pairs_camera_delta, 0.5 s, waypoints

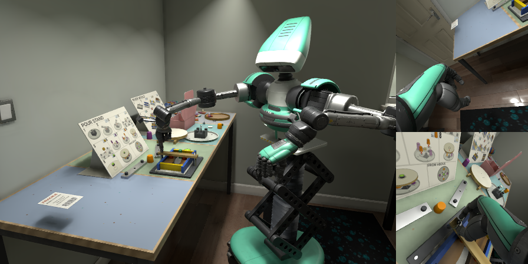R -183 77 1327, 1 96 29, -14 -29 95, 8, tips 10 31 124, 16 63 125, 6 44 69, -10 40 61, -21 40 55. L 213 144 809, -1 95 30, 100 -1 5, 19, tips 15 -23 124, 15 -71 126, 6 -43 74, -10 -40 66, -21 -39 59. Base. Camera 546, 0 -96 -29

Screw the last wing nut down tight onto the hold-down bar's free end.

R: position x=+0 y=-17 z=-5 rotation rx=-0.3 ry=-27.9 rz=-8.5 grip=+18 thumb thumb_x=+4 thumb_y=-12 thumb_z=+1 index index_x=-2 index_y=+11 index_z=+1 middle middle_x=+0 middle_y=+0 middle_z=+4 ring ring_x=+0 ring_y=+0 ring_z=+5 little little_x=+0 little_y=+0 little_z=+5 | L: position x=+1 y=+0 z=+0 rotation rx=+0.0 ry=-0.8 rz=-0.1 grip=+1 thumb thumb_x=+0 thumb_y=+0 thumb_z=+0 index index_x=+0 index_y=+0 index_z=+0 middle middle_x=+0 middle_y=+0 middle_z=+0 ring ring_x=+0 ring_y=+0 ring_z=+0 little little_x=+0 little_y=+0 little_z=+0 | base forward=+0 left=+0 turn_left=+0.0
